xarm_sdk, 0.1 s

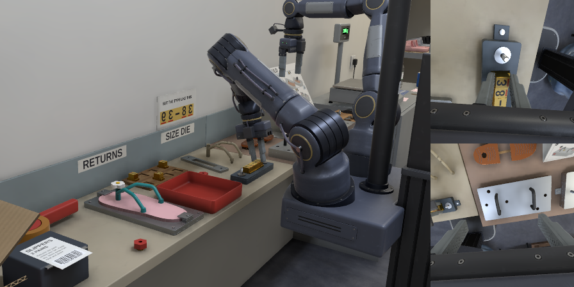R 443 -365 1101, 0 0 -100, 0 -100 0, 110. L 399 -101 844, -25 -2 -97, -96 -9 25, 23. Camera -426 1311 1351, 56 -78 -27, -81 -59 4
right.set_servo_cartesian([443.1, -364.8, 1101.4, -180.0, 0.1, 0.0])
right.set_gripper_position(850)
left.set_servo_cartesian([398.7, -100.6, 844.3, 165.6, 0.1, -84.8])
left.set_gripper_position(174)

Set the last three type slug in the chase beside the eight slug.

right.set_servo_cartesian([442.9, -364.8, 1101.5, -180.0, 0.0, 0.0])
left.set_servo_cartesian([397.7, -100.8, 843.5, 171.3, 0.0, -84.8])
left.set_gripper_position(3)
